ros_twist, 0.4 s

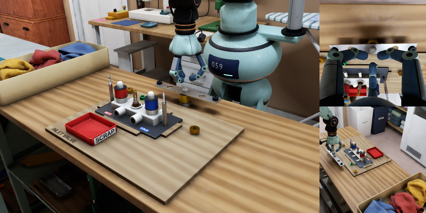R 407 79 85, 0 0 -100, 46 89 0, 23, tips 0 -20 132, 17 9 132, -17 10 132. Base. Camera 1068 603 436, -64 -62 -46, -68 73 -4

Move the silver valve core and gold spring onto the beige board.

twist: {linear: {x: 0.000, y: 0.000, z: 0.000}, angular: {x: 0.00, y: 0.00, z: 0.00}}
gripper: {position: 0.099}
thumb: {thumb_x: 0.000, thumb_y: -0.111, thumb_z: 0.041}
index: {index_x: 0.103, index_y: 0.062, index_z: 0.041}
middle: {middle_x: -0.103, middle_y: 0.060, middle_z: 0.042}
cmd_vel: {linear: {x: 0.000, y: 0.000}, angular: {z: 0.000}}
